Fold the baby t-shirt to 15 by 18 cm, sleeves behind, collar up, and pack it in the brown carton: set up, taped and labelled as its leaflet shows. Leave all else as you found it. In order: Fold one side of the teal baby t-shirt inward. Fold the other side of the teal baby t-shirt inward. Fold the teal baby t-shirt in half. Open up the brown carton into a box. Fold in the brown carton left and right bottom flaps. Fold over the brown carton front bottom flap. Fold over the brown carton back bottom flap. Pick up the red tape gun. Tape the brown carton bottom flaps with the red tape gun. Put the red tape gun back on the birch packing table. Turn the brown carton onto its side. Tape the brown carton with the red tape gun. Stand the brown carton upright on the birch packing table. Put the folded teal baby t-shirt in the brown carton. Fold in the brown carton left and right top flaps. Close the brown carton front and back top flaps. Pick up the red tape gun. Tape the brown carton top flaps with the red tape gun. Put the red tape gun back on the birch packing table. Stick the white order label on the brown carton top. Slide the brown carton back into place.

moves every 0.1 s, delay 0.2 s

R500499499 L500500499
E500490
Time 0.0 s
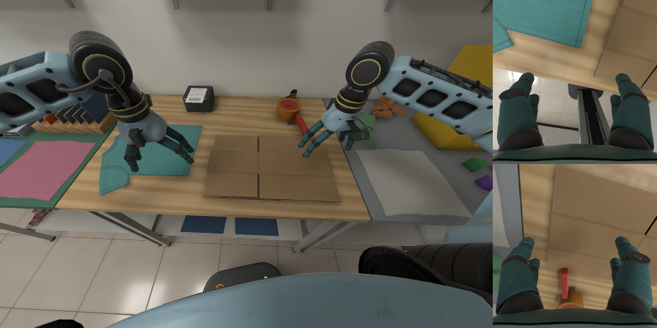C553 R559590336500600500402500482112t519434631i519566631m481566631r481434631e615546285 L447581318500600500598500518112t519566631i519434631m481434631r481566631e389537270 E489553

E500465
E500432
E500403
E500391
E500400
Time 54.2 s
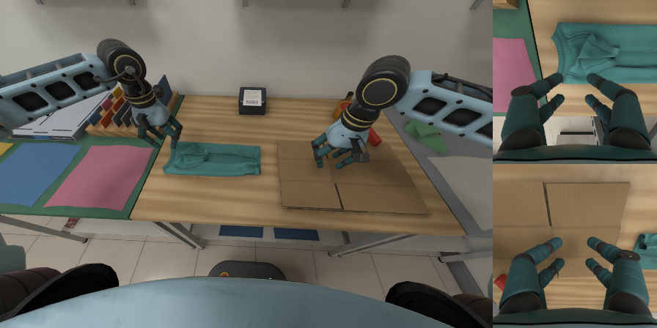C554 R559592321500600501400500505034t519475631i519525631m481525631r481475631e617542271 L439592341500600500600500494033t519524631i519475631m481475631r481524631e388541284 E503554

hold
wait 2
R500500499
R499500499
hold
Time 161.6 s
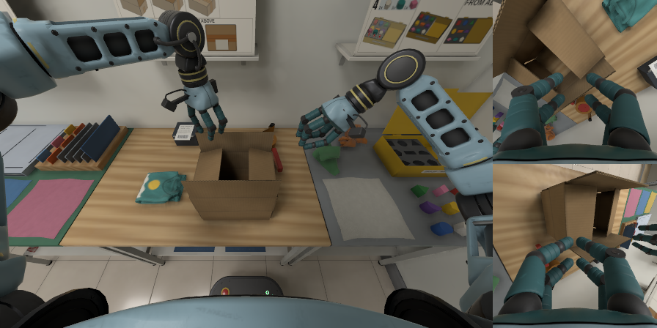C551 R541579337439579500421439501003t519491631i519510631m481510631r481490631e611567278 L475577346507600496433508573032t519524631i519476631m481476631r481524631e415521294 E500552

L515500507503522504500
L515500508503522503500
L517501508502522502500e523502507
L518503508502522501500
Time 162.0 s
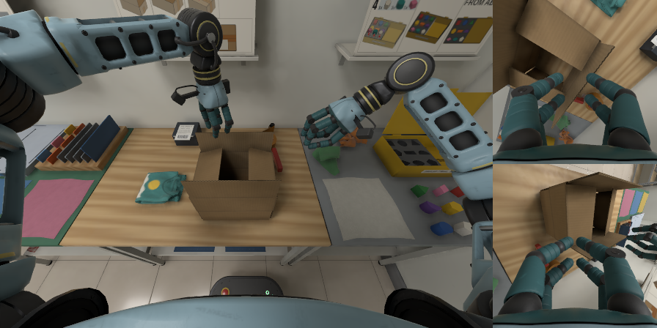C551 R544578337436577500423436500003t519491631i519510631m481510631r481490631e613568275 L480577349501600499452502588032t519524631i519476631m481476631r481524631e422521297 E500552

L520505508501522500500
L520507508500522500500
L517509508500522500500
L514512506500521500500
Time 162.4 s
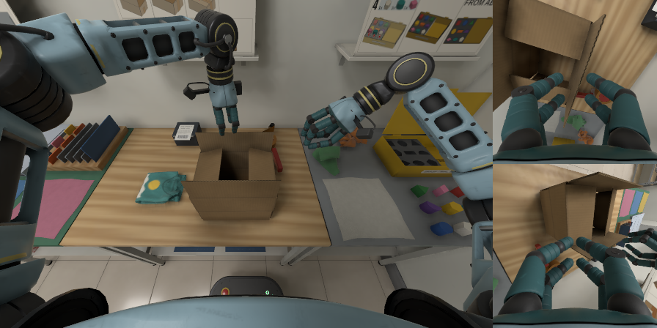C551 R544579337436577500423436500003t519491631i519509631m481510631r481490631e613568275 L486578352500600500476500597032t519524631i519476631m481476631r481524631e429522299 E500552

L509515503501517499500
L504518500501511499500
L500523499
L499528498
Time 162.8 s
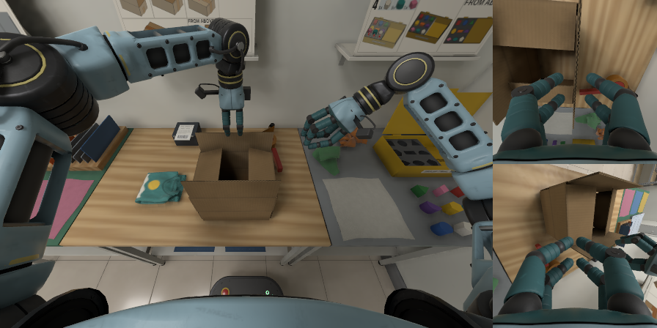C551 R544579337436577500423436500003t519491631i519509631m481510631r481490631e612568275 L491583354500600500498500600032t519524631i519476631m481476631r481524631e435526301 E500552

L499531499500501500500
L499531499
L499529499
L499525498
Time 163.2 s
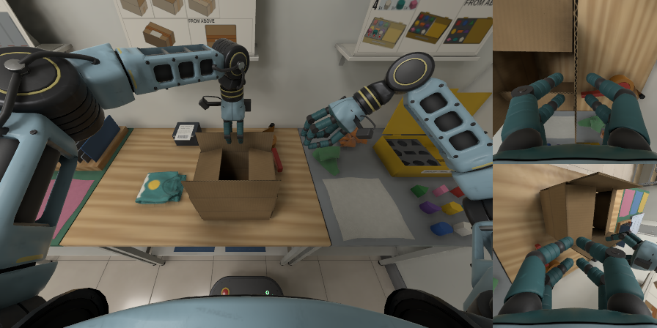C551 R544579337436577500423436500003t519491631i519509631m481510631r481490631e613568275 L491592354500600500501500600032t519524631i519476631m481476631r481524631e434529303 E500552

L499517498
hold
hold
hold
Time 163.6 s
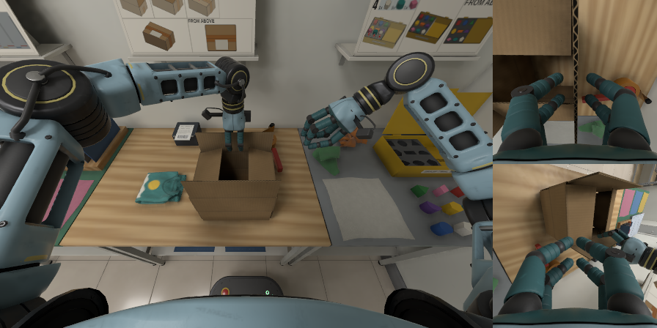C551 R544579337436577500423436500003t519491631i519509631m481510631r481490631e613568275 L491599354500600500501500600032t519524631i519476631m481476631r481524631e434533304 E500552

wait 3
R497499498 L497499498
hold
R497499498
hold
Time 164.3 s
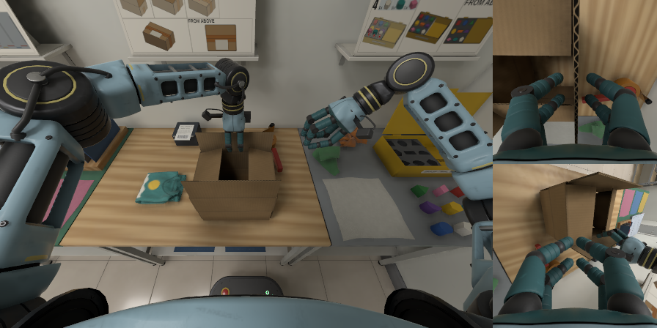C551 R544579337436577500423436500003t519491631i519509631m481510631r481490631e613568275 L491600354500600500501500600032t519524631i519476631m481476631r481524631e434533304 E500552

R498499499
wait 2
Lt500494500i500505500m500505500r500495500
hold
Li500505500r500495500
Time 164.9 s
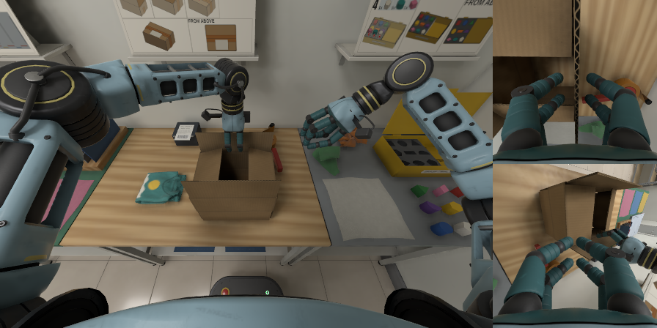C551 R543578337436577500423436500003t519491631i519509631m481510631r481490631e612568275 L491600354500600500501500600032t519524631i519476631m481476631r481524631e434533304 E500552

Lt500494500i500505500m500505500r500495500
Lt500494500i500505500m500504500r500495500
Lt500494500i500505500m500504500r500495500
Lt500494500i500505500m500504500r500495500
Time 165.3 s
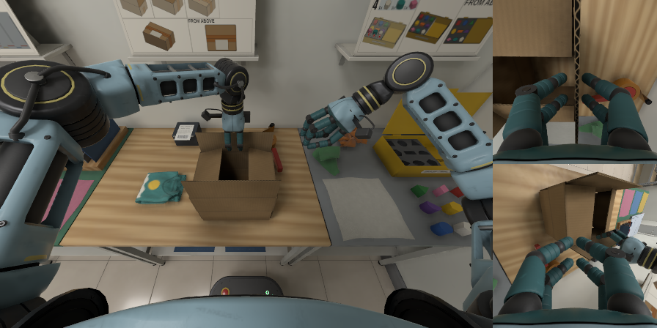C551 R543578337436577500423436500003t519491631i519510631m481510631r481490631e612568275 L491600354500600500501500600018t519516631i519482631m481482631r481518631e434533304 E500552

Lt500494500i500505500m500504500r500495500
Lt500494500i500505500m500504500r500495500
Lt500500499i500505500m500504500r500495500
Li500505500m500504500r500495500
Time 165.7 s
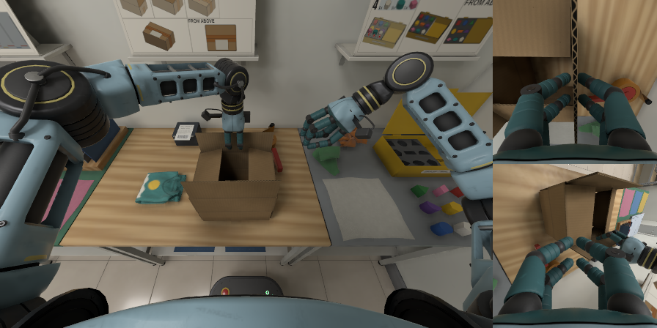C551 R543578337436577500423436500003t519491631i519509631m481510631r481490631e612568275 L491600354500600500501500600005t519509631i519488631m481487631r481512631e434533304 E500552

Lt500502500i500501500m500504500r500495500
Lm500504500r500499499
Lm500505500r500500499
Lt500498499i500505498m500502499r500496498
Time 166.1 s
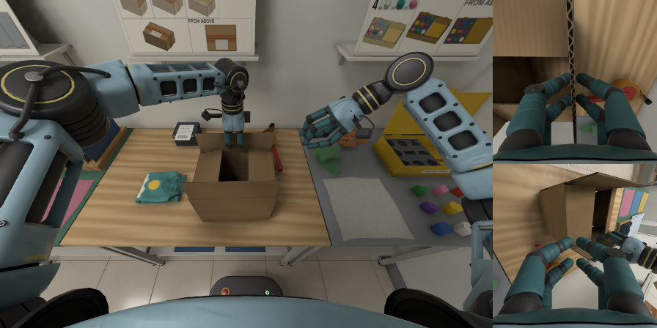C551 R543578337436577500423436500003t519491631i519510631m481510631r481490631e612568275 L491600354500600500501500600004t519510631i519490632m481491631r481509632e434533304 E500552

Lt500494497i500512495m500509495r500488495
Lt500489494i500518491m500515491r500481491
Lt500489495i500520490m500518491r500479490
Lm500517491
hold
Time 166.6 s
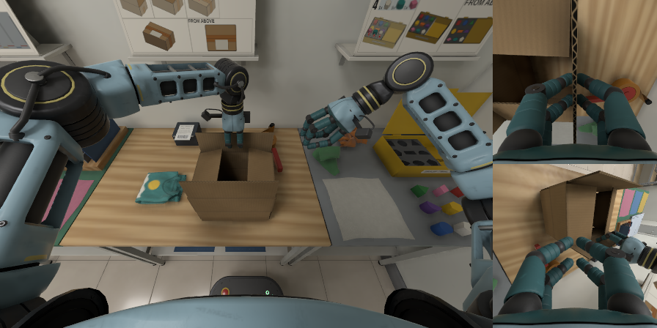C551 R543578337436577500423436500003t519491631i519510631m481510631r481490631e612568275 L491600354500600500501500600000t519507630i519493631m481493630r481507631e434533304 E500552

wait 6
L496499500500498500500
L494499501500495500500
L491499502500493500500
L489499503500491500500
L488499504500490500500
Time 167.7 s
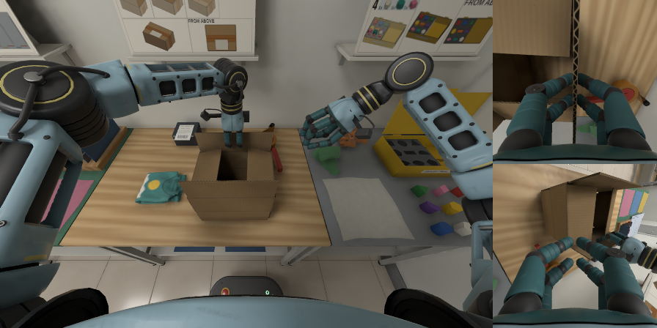C551 R543578337436577500423436500003t519491631i519509631m481510631r481490631e612568275 L490600354500600500498500600000t519507630i519493631m481493630r481507631e433533304 E500552

L487499504500488500500
L485499504501487500500
L484499504501485500500
L482499504500484500500
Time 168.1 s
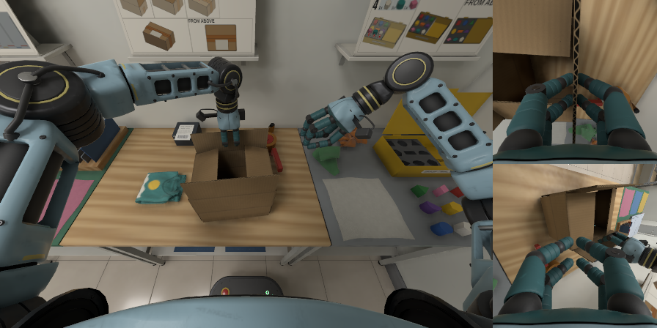C551 R543578337436577500423436500003t519491631i519510631m481510631r481490631e612568275 L487600356500600500487500599000t519507630i519493631m481493630r481507631e432533303 E500552

L481499504500482500500
L480499504500482500500
L480499503500481500500
L481499502500481500500
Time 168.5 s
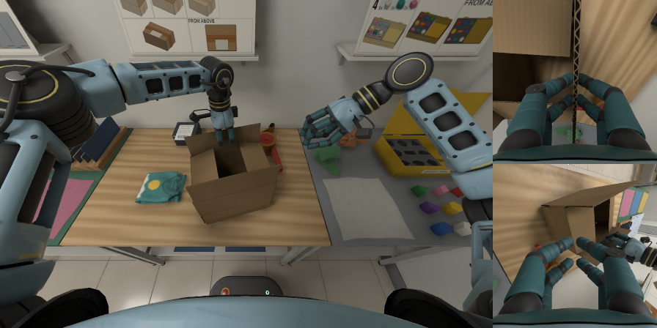C551 R543578337436577500423436500003t519491631i519510631m481510631r481490631e613568275 L481600358500600500469500595000t519507630i519493631m481493630r481507631e429533303 E500552

L481499501500481500500
L482499501500482500500
L482499501500482500500e494495497
L482499500500482500500e493496497
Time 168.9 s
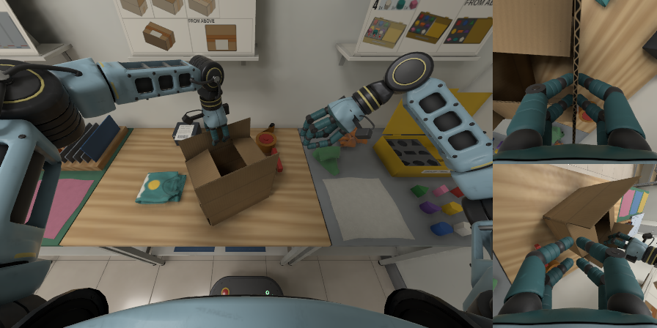C551 R543578337436577500423436500003t519491631i519509631m481510631r481490631e613568275 L475600359500600500449500586000t519507630i519493631m481493630r481507631e425532302 E500552

L483499499500481500500
L483499498500481501500
L484499498500481501500
L484499497500481500500
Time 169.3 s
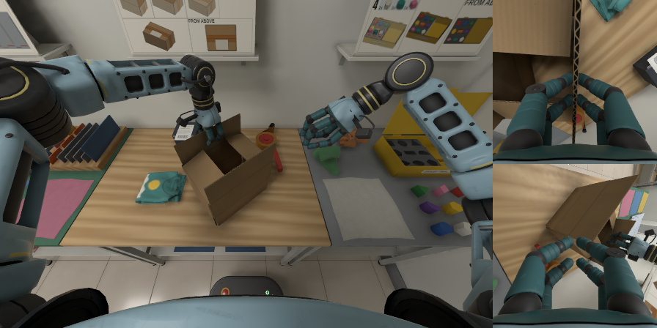C551 R543578337436577500423436500003t519491631i519510631m481510631r481490631e613568275 L470600359500600500433500574000t519507630i519493631m481493630r481507631e422531301 E500552

L485499497500481500500i500518491r500480489
L485499496500481500500
L486499496500482500500
L487500496500482500500
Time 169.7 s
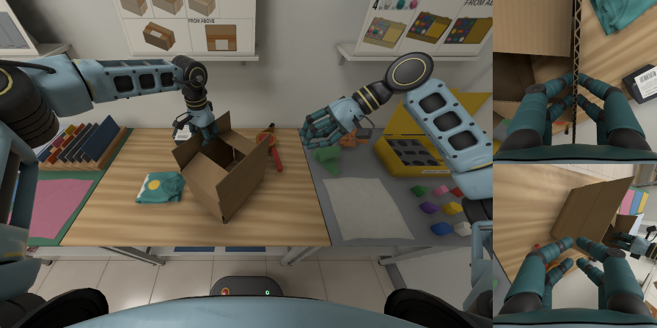C551 R543578337436577500423436500003t519491631i519509631m481510631r481490631e613568275 L465599359500600500418500558000t519507630i519493631m481493630r481507631e419530299 E500552

L488500495500482500500
L489500495500481500500
L489499495500481500500
L490499494500482500500
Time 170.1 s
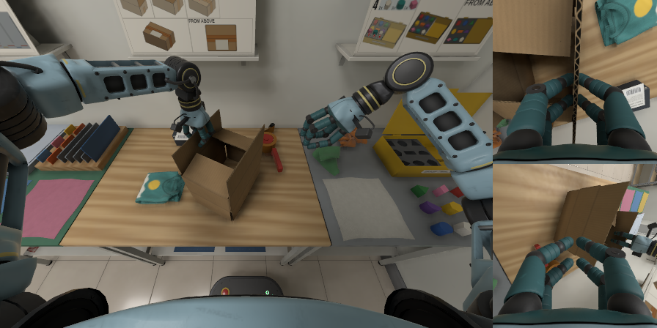C551 R543578337436577500423436500003t519491631i519509631m481510631r481490631e613568275 L461600358500600500408500540000t519507630i519493631m481493630r481507631e416529298 E500552

L491499495500483500500
L493500495500485500500
L494500495500486500500
L495499495500488500500
